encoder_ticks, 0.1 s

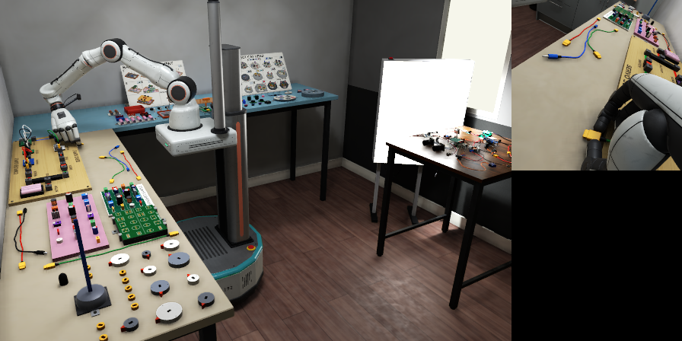R joints 34 53 72 -121 -106 84, 539 -234 850, -19 2 -98, -2 100 3, 4, tips 25 48 155, 26 82 156, 9 64 89, -14 59 80, -31 59 72. Torso joints 529. Base. Camera 618 1889 1516, -41 -83 -39, -89 45 -2
2435,2650,2867,666,840,3002,4,25,48,155,26,82,156,9,64,89,-14,59,80,-31,59,72,529,0,0,2048

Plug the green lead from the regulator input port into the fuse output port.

2436,2654,2864,670,836,3002,1,25,48,154,27,81,156,9,62,97,-14,58,86,-30,57,78,528,0,0,2048
